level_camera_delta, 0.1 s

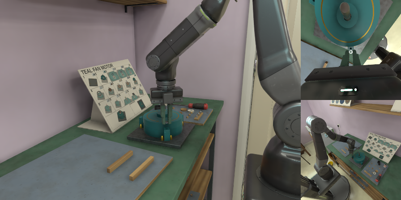R 50 307 779, 1 100 0, 100 0 10, 11. Base. Camera 403, -1 28 96, 100 3 0

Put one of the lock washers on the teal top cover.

R500512500500500500489 B500500500
